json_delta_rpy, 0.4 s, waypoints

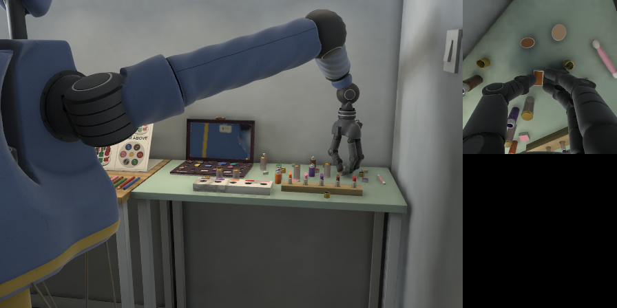R 938 -499 28, 0 1 -100, -39 -92 -1, 12, tips 0 -18 176, 15 17 179, -15 17 178. Base. Camera -599 -966 459, 83 51 -24, 52 -86 -1

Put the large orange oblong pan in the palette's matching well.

{"arm": {"position": {"x": -0.4, "y": 0.8, "z": -0.1}, "rotation": {"roll": 0.0, "pitch": -0.1, "yaw": 0.0}, "grip": 0.01, "thumb": {"thumb_x": 0.0, "thumb_y": 5.0, "thumb_z": 0.0}, "index": {"index_x": 0.0, "index_y": -6.0, "index_z": -1.0}, "middle": {"middle_x": 0.0, "middle_y": -6.0, "middle_z": -1.0}}, "base": {"forward": 0.0, "left": 0.1, "turn_left": 0.0}}
